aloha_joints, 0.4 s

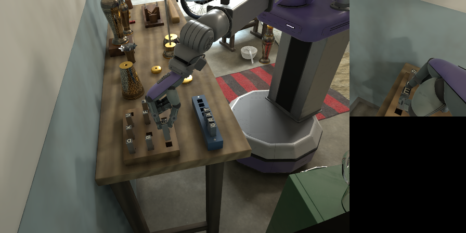R joints -24 91 217 -12 -48 54, 822 347 109, 13 40 -91, 95 -30 0, 0, tips 15 38 121, 16 63 122, 7 32 73, -8 28 66, -17 31 57. Torso joints 578. Base. Camera 970 783 564, -27 -67 -69, -89 45 -9
[-0.423, 1.583, 0.217, -0.205, -0.844, 0.950, 0.00, 0.015, 0.038, 0.121, 0.016, 0.063, 0.122, 0.007, 0.032, 0.073, -0.008, 0.028, 0.066, -0.017, 0.031, 0.057, 0.578, 0.000, 0.000, 0.000]

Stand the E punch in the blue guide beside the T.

[-0.431, 1.632, 0.168, -0.203, -0.894, 0.946, 0.00, 0.017, 0.054, 0.114, 0.018, 0.046, 0.118, 0.007, 0.032, 0.071, -0.008, 0.029, 0.064, -0.016, 0.031, 0.057, 0.578, 0.000, 0.000, 0.000]
